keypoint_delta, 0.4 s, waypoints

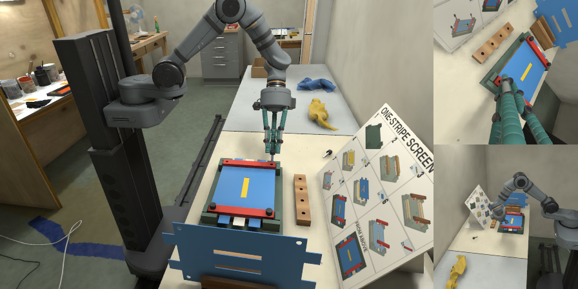R 153 471 722, -12 81 -57, -17 -59 -79, 21. Base. Camera 572, -4 52 85, 100 7 0

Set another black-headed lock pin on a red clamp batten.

R501506502498494493501506509 B500500500
